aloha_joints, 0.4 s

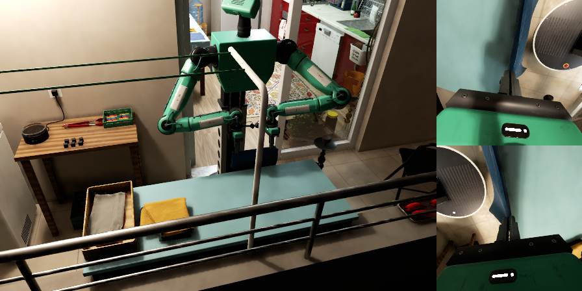R joints 26 34 -74 130 21 -100 -11, 343 -100 920, 24 -1 -97, 97 0 24, 4. L joints 60 35 -109 130 34 -85 14, 345 108 920, 24 1 -97, -97 1 -24, 2. Torso joints 810. Base. Camera 1773 -547 2013, -79 19 -58, 23 97 1
[1.053, 0.606, -1.907, 2.271, 0.589, -1.478, 0.250, 0.02, 0.458, 0.597, -1.288, 2.265, 0.369, -1.738, -0.185, 0.03, 0.810, 0.000, 0.000, 0.000]

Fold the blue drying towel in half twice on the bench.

[1.111, 0.620, -1.832, 2.141, 0.857, -1.373, 0.075, 0.00, 0.527, 0.563, -1.186, 2.134, 0.614, -1.746, -0.280, 0.05, 0.810, 0.000, 0.000, 0.000]
